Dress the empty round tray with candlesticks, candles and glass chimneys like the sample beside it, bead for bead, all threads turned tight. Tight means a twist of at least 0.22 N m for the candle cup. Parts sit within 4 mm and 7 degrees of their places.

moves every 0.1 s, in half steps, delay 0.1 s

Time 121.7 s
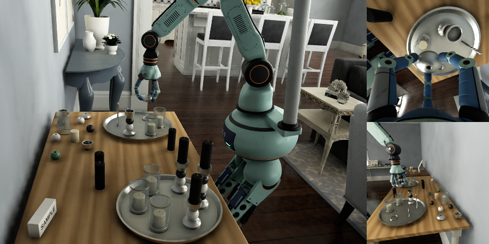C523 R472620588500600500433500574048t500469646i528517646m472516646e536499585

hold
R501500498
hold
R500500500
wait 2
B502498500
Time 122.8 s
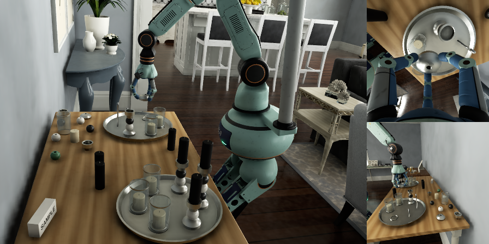C523 R463620592500600500433500574048t500469646i528517646m472516646e528499589

B539469501
B538470501
B534472500
B528477500
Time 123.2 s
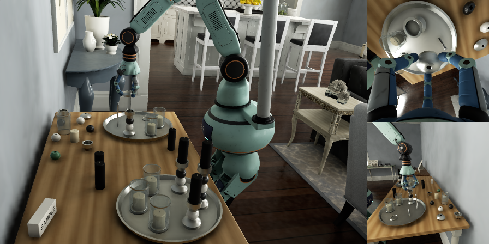C523 R444620601501600500433500574048t500469646i528517646m472516646e509499598

B520485500
B509493500
hold
hold
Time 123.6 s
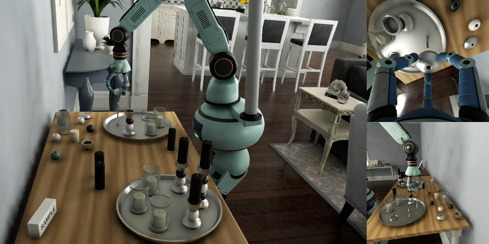C523 R437620604501600500433500574048t500469646i528517646m472516646e502499601

Rm514493495
hold
hold
R500500500
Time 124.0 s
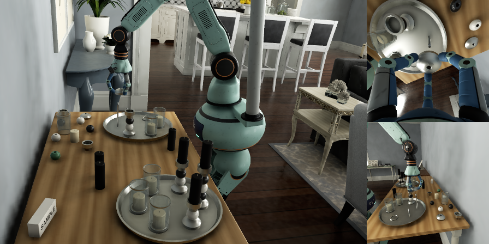C523 R438620604500600500433500574048t500469646i528517646m472517646e503499601

hold
hold
R498498499500486500500
R496498501500472500500
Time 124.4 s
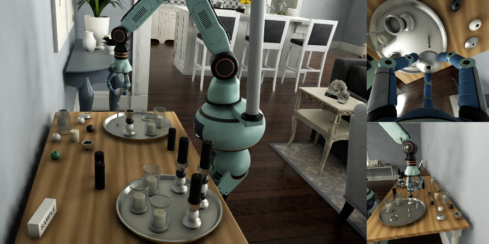C523 R438620604500600500430500571048t500469646i528517646m472517646e503499601

R493498502500468500500
R491500504500468500500
R488502505500468500500
R489504503500466500500
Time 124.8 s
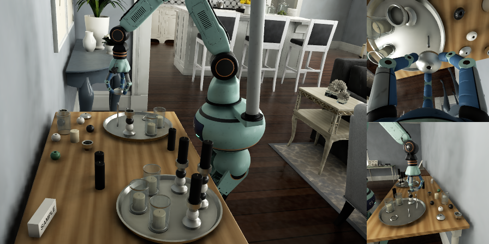C523 R436620605500600500414500552048t500469646i528517646m472517646e501500601

R491502502500466500500
R494502500500470500500
R498502501500482500500
hold
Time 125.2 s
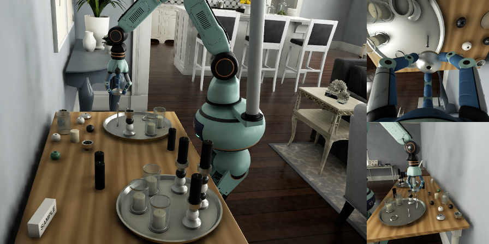C523 R434621605500600501405500533048t500469646i528517646m472517646e500500601

hold
hold
R508522473
R513542454
R510538467
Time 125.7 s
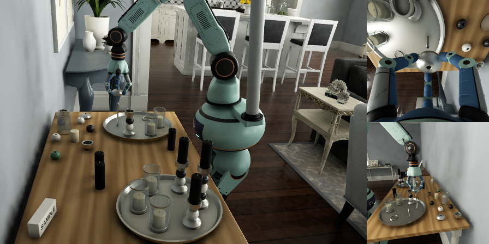C523 R436624602500600501405500533048t500469646i528517646m472517646e498502599

R502524494498500501500
R501518504t499509498i488494496m514491495
R501514504
R500514500
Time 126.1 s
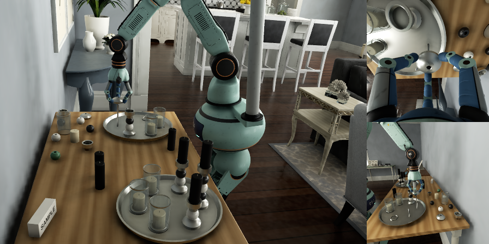C523 R436630600500600500405500533048t500469646i528516646m472516646e496503599

R498516499
R500526500
R500538500
R500550500
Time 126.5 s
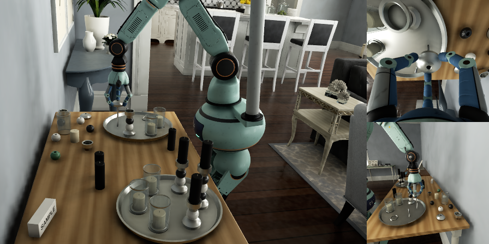C523 R436635600500600500405500533048t500469646i528516646m472516646e492506599

R500560500
R500562500
R500556500
R500544500
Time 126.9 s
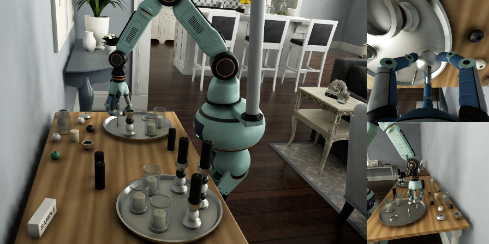C523 R436648600500600500405500533048t500469646i528516646m472516646e484514599

R500534500
R500520500
R500510500
R500504500
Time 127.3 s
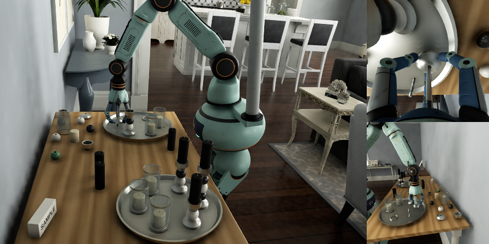C523 R436655600500600500405500533048t500469646i528516646m472516646e481517599

hold
Rt499509497i489494496m515492494
hold
Rt499507498i491495497m511494496
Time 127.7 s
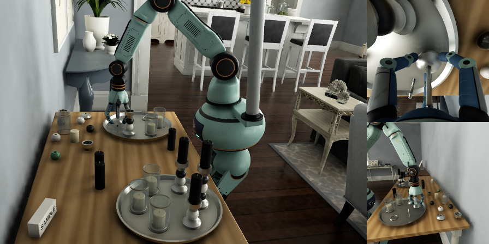C523 R436655600500600500405500533048t500469646i528516646m472516646e481517599

Rt500502499i497499499m504498499
Rt500499500i501501500m499500500
Rt500497500i502502500m497501500
Rt500495500i504503500m495502500
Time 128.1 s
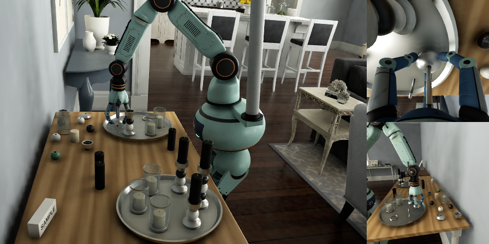C523 R436655600500600500405500533051t500468647i530517646m471517646e481517599

Rt500491500i506504500m493504500
hold
hold
Rm499501501
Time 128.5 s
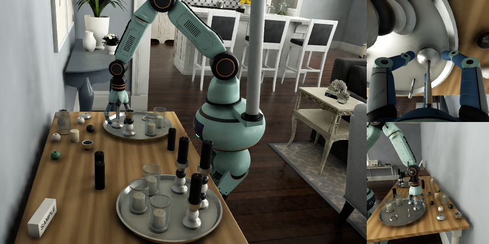C523 R436655600500600500405500533065t500459647i535520646m465520646e481517599

hold
R500498500
R500482500
R500462500
R502440501
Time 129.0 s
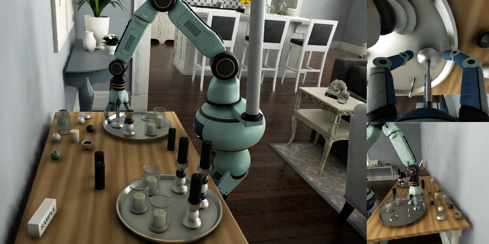C523 R436652600500600500405500533066t500459647i536521646m464521647e484514599

R500424500
R492418493501498498500
R477426485501496498500t500505500i496498501m505497500
R450456471500496500500
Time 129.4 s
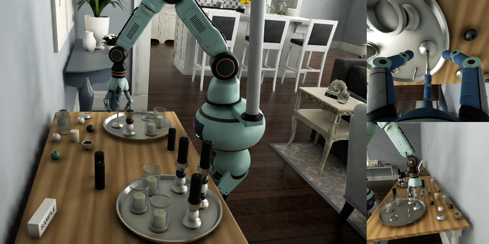C523 R435636599500600500405500532066t500459647i536521646m464521647e492506598

R427488456500494500500t500505500
R417510449501492498500t500501500i498499500
R417522449500492500500t500505499i493496498m507496498
R422534452499492502500t500502500i496498499m504498499
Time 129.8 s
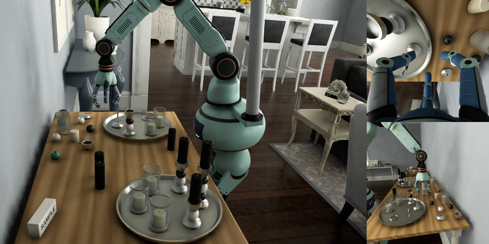C523 R419634589501600500404501527057t500463647i532519647m469518647e483515594

R435544460499492502500t500506499i493495498m507496498
R461556476499494502500t500499501i502501501m497502501
R488562492499496502500
R500552500
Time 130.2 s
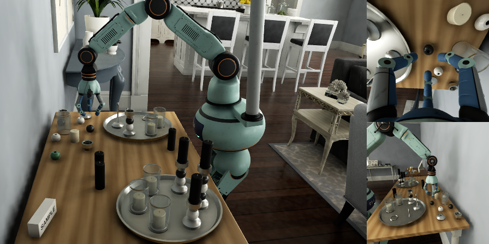C523 R408644582500600500402500522047t500467646i527516646m473516646e474527591

R500532500t500499500
R500516500
hold
hold
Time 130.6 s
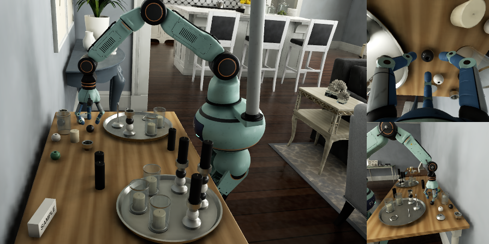C523 R408650582500600500402500522053t500465647i530517647m470518647e473529590

hold
R501510504500498500500
R500522508
R498530506
R499534502
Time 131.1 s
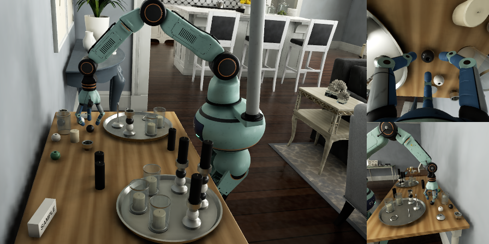C523 R408653583500600500402500521053t500465647i530517647m470518647e471532591

R500532500
R500524500t500506500i495497500m505497500
R500516500t500512500i489494500m511494500
R500508500t500512500i489494500m511494500
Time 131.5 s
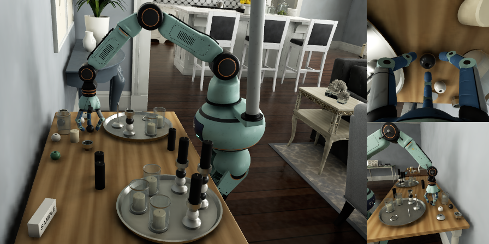C523 R408660583500600500402500521049t500468647i528516647m472517647e469535590

Rt500513500i489494500m511493500
Rt500501499i498499499m501499499
Rt500503498i496497497m504497497
Rt500505496i492494495m508495495
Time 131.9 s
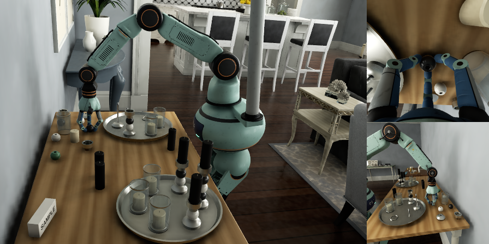C523 R408660583500600500402500521032t500476647i521513647m479512647e469535590

Ri492495496
Rt500508497i491494496m509495496
hold
R500492500500498500500
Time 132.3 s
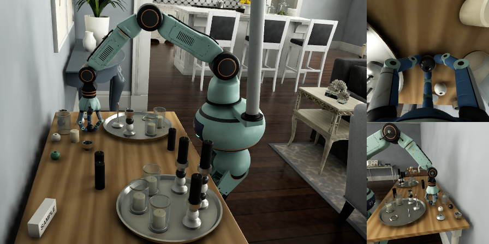C523 R408660583500600500402500521030t500477646i520511646m480512646e469535590

R500482500500494500500
R502466501500484500500
R505450504500472500500
R514436510500466500500t500509497i489494496m511494496
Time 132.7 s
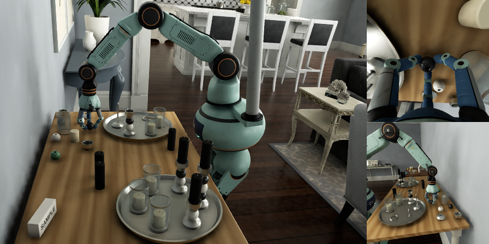C523 R408655583500600500401500512030t500477646i520511646m480512646e472530591

R521430514501466498500t500510497i488493495m512493495
R529428521501466498500t500511496i487492494m513492494
R534432527500466500500
R541438531500466500500
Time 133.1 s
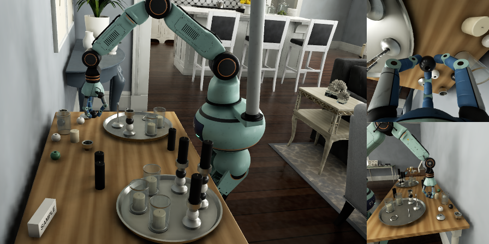C523 R413640587500600500401500486029t500478646i520511646m481512646e481518594

R546442534501466498500
R550448535501466498500
R549454537501466498500
R546464534501466498500
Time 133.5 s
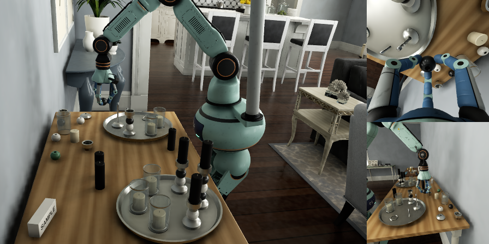C523 R423627595499600500408499460029t500478646i520511646m481512646e492507597

R541474531501466498500
R529486521501468498500
R521496514501470498500
R508500507500480500500
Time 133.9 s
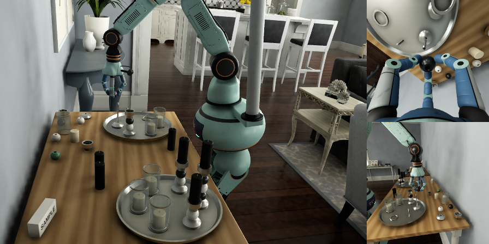C523 R431623601500600500421500439029t500478646i520511646m481512646e497502599

hold
R500500500
R500500500501500498500
hold
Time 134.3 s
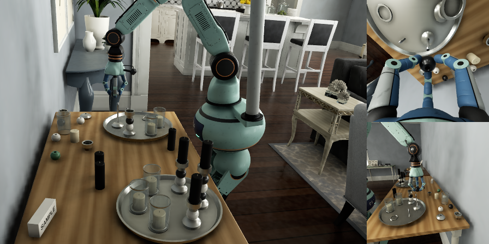C523 R432623601500600500425500434029t500478646i520511646m481512646e498502600

hold
R517510492
R531522488
R521522492499500502500
